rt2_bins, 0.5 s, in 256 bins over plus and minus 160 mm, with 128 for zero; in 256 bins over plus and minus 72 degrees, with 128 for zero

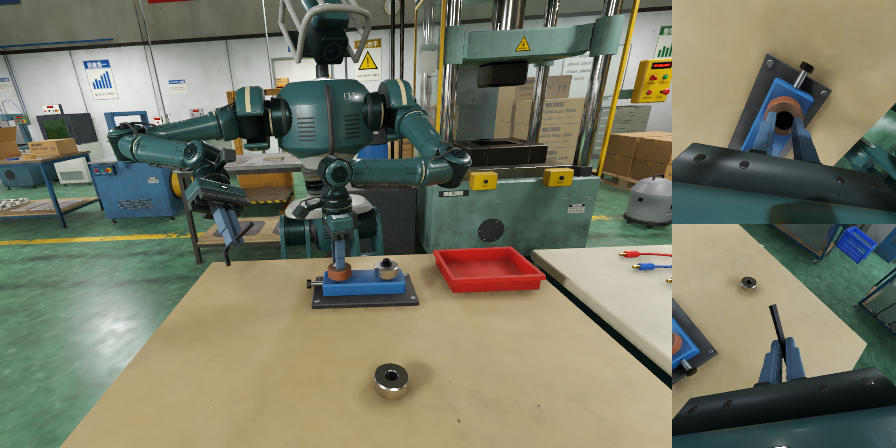R 500 -236 206, 70 30 -65, 65 -65 40, 7. L 401 -30 89, 0 -1 -100, -100 -9 0, 23. Base. Camera 1091 -115 434, -93 11 -34, 14 99 -5

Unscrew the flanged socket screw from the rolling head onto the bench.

0 128 128 128 128 128 128 255 128 128 129 128 128 128 255 128 128 128
